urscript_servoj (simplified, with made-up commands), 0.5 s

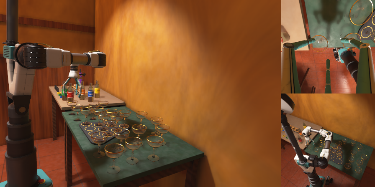R joints 93 1 -93 81 -89 87 38, 447 179 175, -2 0 -100, -74 -67 1, 104, tips 0 -59 199, 50 29 199, -50 29 199. Torso joints 322. Base. Camera -309 -1207 534, 74 65 -20, 67 -74 7
servoj([1.6213, 0.0118, -1.6254, 1.4165, -1.5593, 1.5238, 0.6648])
rq_move(104)
set_thumb([0.000, -0.059, 0.199])
set_index([0.050, 0.029, 0.199])
set_middle([-0.050, 0.029, 0.199])
set_torso([0.322])
set_base([0.000, 0.000, 0.0000])

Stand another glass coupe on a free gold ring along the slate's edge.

servoj([1.5808, -0.0954, -1.6483, 1.2770, -1.5896, 1.4848, 0.6251])
rq_move(103)
set_index([0.051, 0.029, 0.199])
set_middle([-0.051, 0.029, 0.199])
set_base([0.000, 0.000, 0.0001])
